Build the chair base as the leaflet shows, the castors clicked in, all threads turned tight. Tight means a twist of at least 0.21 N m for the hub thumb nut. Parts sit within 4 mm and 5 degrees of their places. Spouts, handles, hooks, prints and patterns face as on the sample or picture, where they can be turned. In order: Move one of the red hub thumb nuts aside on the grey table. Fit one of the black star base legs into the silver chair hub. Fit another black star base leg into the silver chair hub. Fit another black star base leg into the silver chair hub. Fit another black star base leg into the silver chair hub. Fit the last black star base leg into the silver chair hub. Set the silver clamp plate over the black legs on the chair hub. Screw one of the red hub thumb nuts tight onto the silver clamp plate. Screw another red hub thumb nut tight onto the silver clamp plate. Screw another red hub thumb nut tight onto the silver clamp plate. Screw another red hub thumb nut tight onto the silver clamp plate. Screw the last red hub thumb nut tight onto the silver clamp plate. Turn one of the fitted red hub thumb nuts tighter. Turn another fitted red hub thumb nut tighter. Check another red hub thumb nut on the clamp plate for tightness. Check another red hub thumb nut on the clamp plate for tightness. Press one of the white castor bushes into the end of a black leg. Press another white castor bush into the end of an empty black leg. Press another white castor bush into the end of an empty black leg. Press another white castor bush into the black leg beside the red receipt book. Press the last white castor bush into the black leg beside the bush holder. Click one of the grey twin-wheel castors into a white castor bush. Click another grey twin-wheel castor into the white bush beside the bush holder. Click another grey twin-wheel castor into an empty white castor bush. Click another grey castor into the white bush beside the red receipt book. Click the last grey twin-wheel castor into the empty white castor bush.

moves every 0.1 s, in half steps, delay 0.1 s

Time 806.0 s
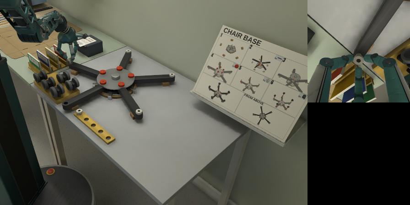C538 R396691588500600500453500412032t500476652i521512652m479512652e388619508

Rt500499500
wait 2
Rt500505500i496498500m504498500
hold
R498500498t500505500i496497500m504498500
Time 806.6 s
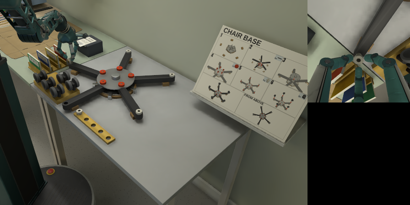C538 R396691588500600500453500412029t500477652i520512653m480511652e388620508

Rt500505500i496497500m504498500
Rt500505500i496497500m504498500
Rt500505500i495497500m504498500
Rt500505500i495497500m504498500
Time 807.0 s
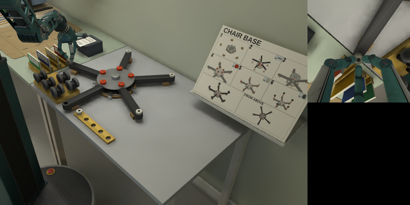C538 R396691588500600500453500412018t500484652i515509653m485509652e388620508

Rt500505500i495497500m504498500
Rt500504500i496498500m504498500
Rt500501500i499499500m502499500
Rt500505498i492496496m507496497
